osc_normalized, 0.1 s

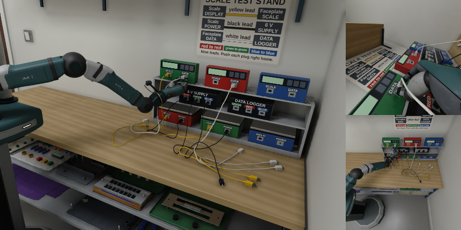R 545 682 289, -5 90 43, 100 3 3, 2, tips 17 35 124, 16 60 125, 6 45 63. Base. Camera 1024 -453 584, -39 84 -37, 90 44 5

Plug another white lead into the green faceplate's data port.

[-0.005, 0.009, 0.003, 0.000, 0.000, 0.000, 1.00, 0.000, 0.000, 0.000, 0.000, 0.000, 0.000, 0.000, 0.000, 0.000, 0.000, 0.000, 0.000]
